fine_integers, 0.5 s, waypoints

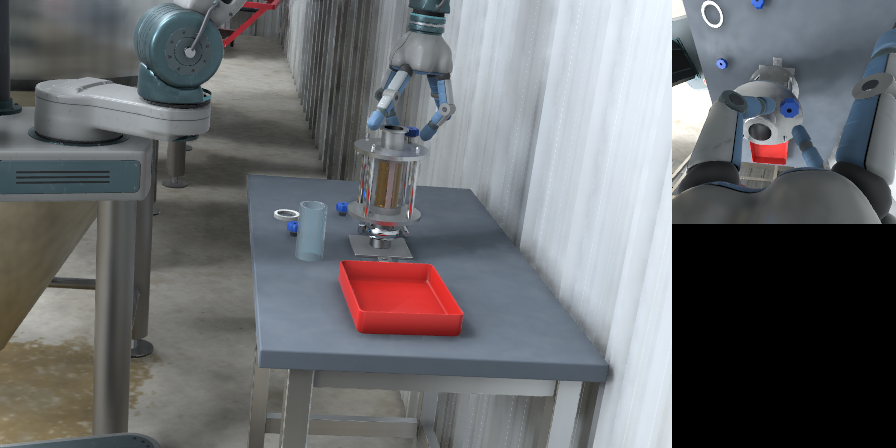R 592 -97 213, -6 -4 -100, 58 -81 0, 39, tips 0 -29 158, 124 0 138, 0 29 157, -124 0 138. Camera -151 -1603 577, 36 88 -31, 93 -35 10
59226,-9681,21286,29752,9504,-1010,3940,0,-2899,15762,12405,0,13811,0,2942,15712,-12395,0,13821

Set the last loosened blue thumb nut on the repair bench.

60076,-8264,21264,28973,12246,-44,4008,0,-2987,15765,12389,0,13796,0,2955,15707,-12380,0,13785
